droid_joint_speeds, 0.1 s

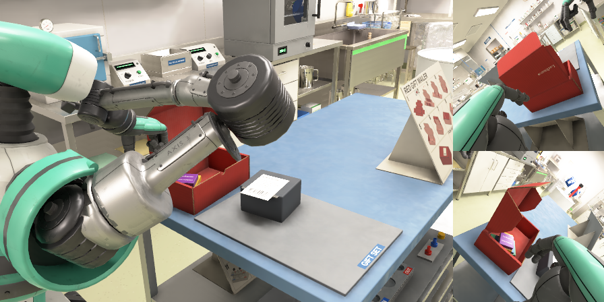R joints 140 35 -90 144 80 -81 97, 331 7 1046, 17 5 -98, 95 27 17, 70, tips 15 4 125, 24 89 125, 6 89 126, -9 40 66, -21 39 60. L joints 37 104 -29 93 163 -70 -82, 449 397 1027, 18 -37 -91, -40 82 -42, 96, tips 15 12 123, 23 -104 125, 6 -106 126, -10 -40 66, -22 -39 60. Torso joints 192. Base. Camera -138 -721 1424, 64 66 -39, 70 -71 -3

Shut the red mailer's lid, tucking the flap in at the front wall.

[-0.34, -0.34, 0.30, -0.43, -0.18, -0.36, -0.23, 0.27, 0.000, 0.000, 0.000, 0.000, 0.000, 0.000, 0.000, 0.000, 0.000, 0.000, 0.000, 0.000, 0.000, 0.000, 0.000, -0.05, -0.37, 0.02, -0.06, 0.04, -0.10, -0.14, 0.00, 0.000, -0.047, 0.011, 0.013, 0.044, 0.012, 0.004, 0.041, 0.000, 0.000, 0.000, 0.000, 0.000, 0.000, 0.000, 0.016, 0.000, 0.000, 0.00]
